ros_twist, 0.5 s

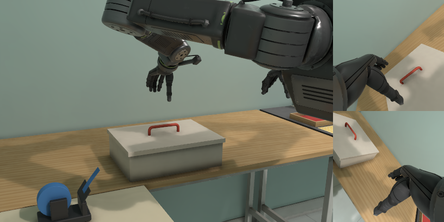R 490 -271 241, 0 0 -100, 99 17 0, 81, tips 12 -11 103, 17 85 105, 3 89 105, -11 91 102, -23 88 86. L 616 115 259, 14 -2 -99, -98 14 -14, 81, tips 13 11 103, 18 -89 104, 3 -89 105, -11 -90 102, -23 -88 85. Base. Camera -355 697 492, 83 -51 -25, -52 -85 0

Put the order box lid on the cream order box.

finished: true
